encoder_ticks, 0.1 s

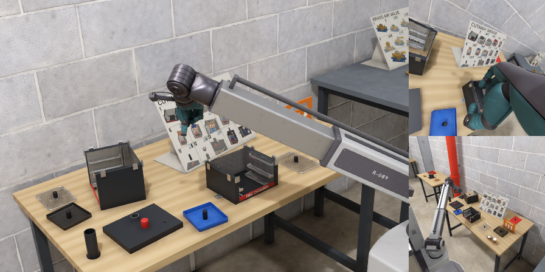R joints -49 116 320 -38 -110 73, 613 484 301, -2 2 -100, 77 -64 -2, 19, tips 17 21 105, 17 74 105, 7 37 87, -9 31 78, -19 32 70. Torso joints 448. Base. Camera -660 1249 959, 76 -50 -41, -57 -82 -6
1493,3373,320,1612,791,2878,19,17,21,105,17,74,105,7,37,87,-9,31,78,-19,32,70,448,0,0,2048

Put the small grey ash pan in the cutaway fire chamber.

1494,3373,322,1615,790,2885,19,17,21,105,17,74,105,7,37,87,-9,31,78,-17,33,70,448,1,2,2048
